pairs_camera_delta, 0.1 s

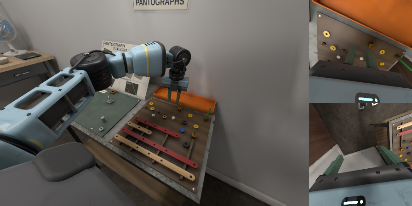R 301 141 121, 0 78 63, -83 -36 44, 110. L 95 -16 570, 0 79 62, 95 20 -25, 30. Base. Head 34 39. Camera 414, 0 -78 -63

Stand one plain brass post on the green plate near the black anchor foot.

R: position x=+0 y=+0 z=+0 | L: position x=+31 y=+6 z=-2 rotation rx=+0.3 ry=-0.8 rz=-0.6 | base forward=+0 left=+0 turn_left=+0.0
